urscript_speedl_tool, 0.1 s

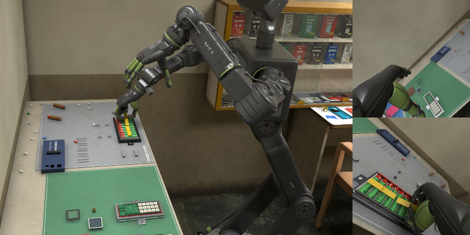R -167 803 1650, 0 100 1, -97 0 -25, 4, tips 17 33 107, 19 59 107, 7 45 63, -10 43 56, -22 41 51. L -48 429 1135, 0 100 0, 100 0 7, 96, tips 15 12 123, 21 -106 124, 4 -106 125, -13 -107 122, -28 -104 102. Base. Camera 840, 3 43 90, 100 -7 0

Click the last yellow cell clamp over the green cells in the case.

speedl(in_tool([0.008, 0.002, 0.031, 0.37, 0.47, 0.52]), a=5) # right
rq_move(255) # right
set_thumb([0.000, 0.000, 0.000]) # right
set_index([0.000, 0.000, 0.000]) # right
set_middle([0.000, 0.000, 0.000]) # right
set_ring([0.000, 0.000, 0.000]) # right
set_little([0.000, 0.000, 0.000]) # right
speedl(in_tool([0.001, 0.004, -0.002, 0.00, 0.00, 0.00]), a=5) # left
rq_move(0) # left
set_thumb([0.000, 0.000, 0.000]) # left
set_index([0.000, 0.000, 0.000]) # left
set_middle([0.000, 0.000, 0.000]) # left
set_ring([0.000, 0.000, 0.000]) # left
set_little([0.000, 0.000, 0.000]) # left
set_base([0.000, 0.000, 0.00])
